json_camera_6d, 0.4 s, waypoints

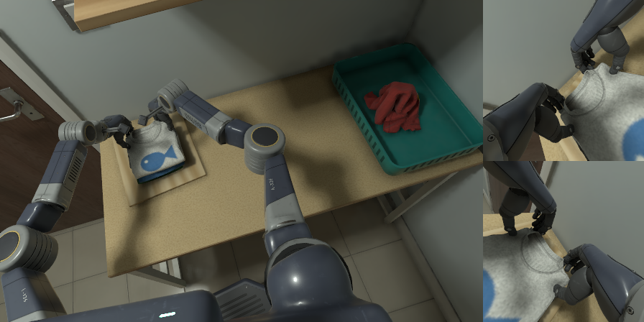R -262 -128 1008, 5 51 86, -72 -58 39, 36, tips 14 19 123, 21 70 125, 4 70 125, -13 70 121, -28 72 109. L -379 -76 993, 15 46 87, 4 88 -47, 37, tips 15 -18 124, 21 -69 125, 4 -70 125, -12 -70 122, -27 -72 109. Base. Camera 1687, -9 -46 -88
{"right": {"position": [-0.262, -0.128, 1.008], "rotation": [-0.694, 0.635, -0.339, -0.719, -0.579, 0.385], "gripper": 0.036, "thumb": [0.014, 0.019, 0.123], "index": [0.021, 0.070, 0.125], "middle": [0.004, 0.070, 0.125], "ring": [-0.013, 0.070, 0.121], "little": [-0.028, 0.072, 0.109]}, "left": {"position": [-0.379, -0.076, 0.993], "rotation": [0.987, -0.105, -0.118, 0.037, 0.880, -0.473], "gripper": 0.037, "thumb": [0.015, -0.018, 0.124], "index": [0.021, -0.069, 0.125], "middle": [0.004, -0.070, 0.125], "ring": [-0.012, -0.070, 0.122], "little": [-0.027, -0.072, 0.109]}, "base": [0.000, 0.000, 0.000]}

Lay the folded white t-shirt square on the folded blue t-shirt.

{"right": {"position": [-0.271, -0.151, 1.012], "rotation": [-0.693, 0.636, -0.339, -0.719, -0.645, 0.260], "gripper": 0.042, "thumb": [0.014, 0.016, 0.123], "index": [0.021, 0.072, 0.125], "middle": [0.004, 0.073, 0.125], "ring": [-0.013, 0.074, 0.121], "little": [-0.028, 0.076, 0.109]}, "left": {"position": [-0.392, -0.098, 0.996], "rotation": [0.987, -0.105, -0.122, 0.058, 0.938, -0.341], "gripper": 0.037, "thumb": [0.015, -0.021, 0.124], "index": [0.021, -0.072, 0.125], "middle": [0.004, -0.073, 0.125], "ring": [-0.012, -0.073, 0.122], "little": [-0.027, -0.075, 0.109]}, "base": [0.000, 0.000, 0.000]}
